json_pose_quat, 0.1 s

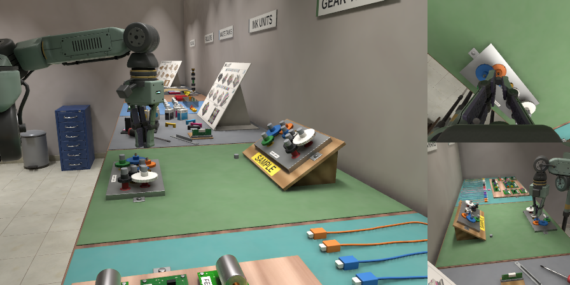R 499 233 904, -1 0 -100, 76 -65 0, 11. Base. Camera 484 -638 1102, 21 95 -23, 98 -21 0
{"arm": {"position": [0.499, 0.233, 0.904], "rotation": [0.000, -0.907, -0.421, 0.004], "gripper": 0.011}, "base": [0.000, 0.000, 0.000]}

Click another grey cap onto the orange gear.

{"arm": {"position": [0.499, 0.233, 0.901], "gripper": 0.000}}
